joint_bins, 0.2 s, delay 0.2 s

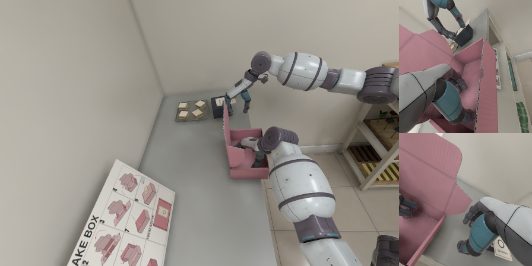R joints 47 29 -19 74 50 -73 -15, 814 -307 928, -7 8 -99, 91 42 -3, 50, tips 21 23 153, 30 93 155, 5 93 155. L joints 50 15 -64 89 12 -69 29, 693 -92 830, 15 22 -96, -86 51 -1, 59, tips 21 -18 153, 30 -98 155, 6 -98 155. Torso joints 562. Base. Camera 532 406 1549, 44 -57 -69, -87 -47 -17

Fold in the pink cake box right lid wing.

138 122 123 114 124 126 129 107 128 128 128 128 128 128 128 128 128 128 128 128 124 130 132 125 128 128 128 128 128 128 128 128 128 128 128 128 128 128
